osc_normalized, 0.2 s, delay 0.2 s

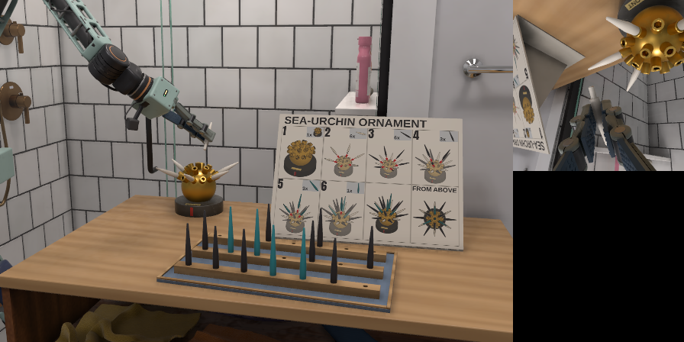R 629 -13 215, 72 32 -61, -60 74 -32, 10. Base. Camera 685 -1342 425, 5 97 -22, 100 -5 0

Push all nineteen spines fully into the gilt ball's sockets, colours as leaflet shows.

[-0.024, 0.233, -0.029, -0.122, 0.104, 0.135, 1.00, 0.000, 0.000, 0.000]
